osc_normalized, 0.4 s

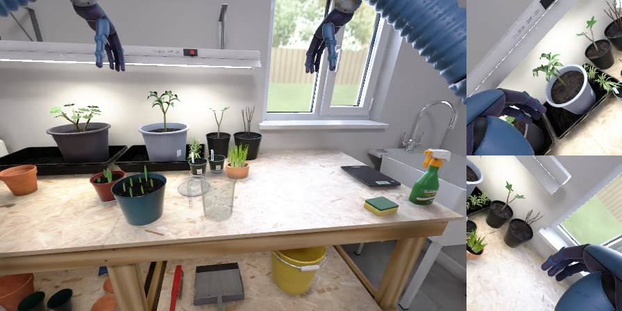R 793 -366 487, 0 0 -100, 100 -1 0, 116, tips 15 -24 140, 23 107 142, 6 107 142, -11 108 137. L 849 266 479, 0 0 -100, -100 0 0, 116, tips 15 27 139, 23 -111 142, 6 -111 142, -10 -112 137. Camera 164 -13 444, 93 -13 -35, -13 -99 2

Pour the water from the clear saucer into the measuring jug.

[0.062, 0.169, -0.140, 0.004, 0.003, -0.204, -0.47, 0.001, 0.080, 0.009, -0.001, -0.092, 0.000, 0.000, -0.091, 0.000, 0.000, -0.090, 0.000, 0.000, -0.002, 0.000, 0.000, 0.000, 0.000, -1.00, 0.000, 0.000, 0.000, 0.000, 0.000, 0.000, 0.000, 0.000, 0.000, 0.000, 0.000, 0.000]
